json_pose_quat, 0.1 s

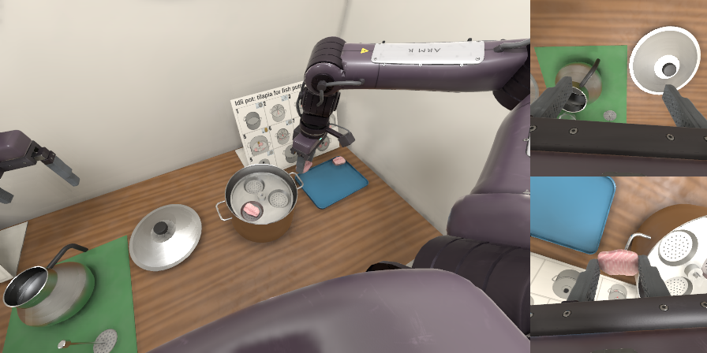R 456 -280 180, 1 0 -100, -54 84 -1, 46. L 515 322 283, 0 0 -100, 0 -100 0, 110. Base. Camera 126 -28 624, 58 -22 -79, -36 -93 0
{"right": {"position": [0.456, -0.280, 0.180], "rotation": [0.003, -0.279, 0.960, -0.002], "gripper": 0.046}, "left": {"position": [0.515, 0.322, 0.283], "rotation": [0.001, 1.000, 0.000, 0.002], "gripper": 0.110}, "base": [0.000, 0.000, 0.000]}

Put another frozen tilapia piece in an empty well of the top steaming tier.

{"right": {"position": [0.437, -0.230, 0.183], "rotation": [0.003, -0.418, 0.908, -0.001], "gripper": 0.038}, "left": {"position": [0.516, 0.322, 0.282], "rotation": [0.002, 1.000, 0.000, 0.002]}}
